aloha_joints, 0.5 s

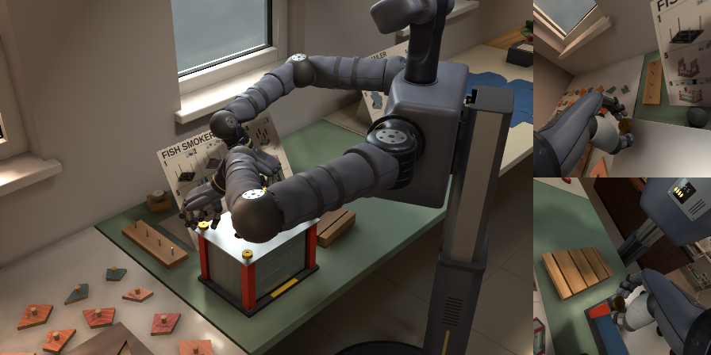R joints 88 1 -99 73 124 -98 -118, 410 43 187, 0 0 -100, -98 -18 0, 32, tips 15 23 124, 24 70 125, 6 70 126, -10 40 66, -21 39 59. L joints 91 60 -104 125 45 -74 87, 502 241 186, 0 0 -100, -98 -22 0, 33, tips 15 -23 124, 24 -71 126, 6 -71 125, -10 -41 66, -21 -39 60. Torso joints 766. Base. Camera -74 1307 1062, 30 -79 -53, -94 -35 -1
[1.583, 1.046, -1.811, 2.174, 0.786, -1.287, 1.518, 0.34, 0.015, -0.023, 0.124, 0.024, -0.071, 0.126, 0.006, -0.071, 0.125, -0.010, -0.041, 0.066, -0.021, -0.039, 0.060, 1.541, 0.012, -1.734, 1.282, 2.156, -1.717, -2.062, 0.33, 0.015, 0.023, 0.124, 0.024, 0.070, 0.125, 0.006, 0.070, 0.126, -0.010, 0.040, 0.066, -0.021, 0.039, 0.059, 0.766, 0.000, 0.000, 0.000]

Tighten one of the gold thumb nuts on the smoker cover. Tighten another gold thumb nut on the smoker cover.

[1.582, 1.046, -1.811, 2.175, 0.785, -1.291, 1.523, 0.24, 0.015, -0.028, 0.124, 0.024, -0.065, 0.126, 0.006, -0.066, 0.125, -0.010, -0.041, 0.066, -0.021, -0.039, 0.059, 1.542, 0.013, -1.736, 1.283, 2.152, -1.716, -2.058, 0.23, 0.015, 0.029, 0.124, 0.024, 0.066, 0.126, 0.006, 0.064, 0.126, -0.010, 0.040, 0.066, -0.021, 0.039, 0.059, 0.766, 0.000, 0.000, 0.000]
